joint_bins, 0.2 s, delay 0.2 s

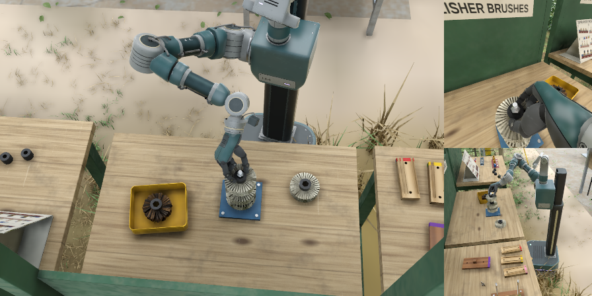R joints 123 36 -108 126 -118 72 -37, 516 12 977, 31 51 -80, 85 -53 -1, 20, tips 15 23 124, 15 70 125, 7 45 62, -10 42 56, -22 42 51. Torso joints 535. Base. Camera 1134 235 2329, -45 -20 -87, -33 94 -5

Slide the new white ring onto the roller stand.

126 128 127 129 124 128 130 12 128 128 128 128 128 128 128 128 128 128 128 128 128 128 128 128 128 128 128
